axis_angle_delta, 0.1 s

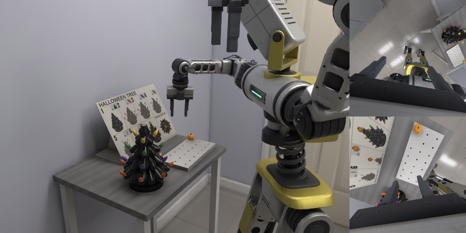R 279 -431 217, 3 -6 -100, -100 8 -4, 49. L 280 195 591, 0 0 -100, 0 -100 0, 110. Base. Camera 480 864 669, -13 -93 -34, -99 14 0

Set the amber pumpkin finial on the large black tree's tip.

right position: -2.3 -4.1 -2.6; rotation: 0.65 0.23 0.73 4.1
left position: 0.0 0.0 0.0; rotation: 0.70 -0.71 -0.08 0.1
